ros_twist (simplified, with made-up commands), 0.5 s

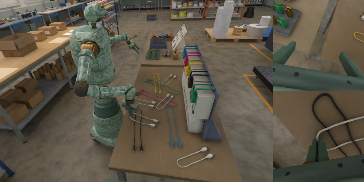R 319 -448 886, -1 -2 -100, 91 -42 -1, 3. L 364 403 1037, 66 1 -75, 1 -100 0, 110. Base. Camera 425 -1254 1674, -6 81 -58, 100 3 -5

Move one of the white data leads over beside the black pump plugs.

right_twist: {linear: {x: 0.041, y: -0.018, z: 0.160}, angular: {x: 0.00, y: 0.00, z: 0.00}}
right_gripper: {position: 0.000}
left_twist: {linear: {x: 0.000, y: 0.000, z: 0.000}, angular: {x: 0.00, y: 0.00, z: 0.00}}
left_gripper: {position: 0.110}
cmd_vel: {linear: {x: 0.000, y: 0.000}, angular: {z: 0.000}}
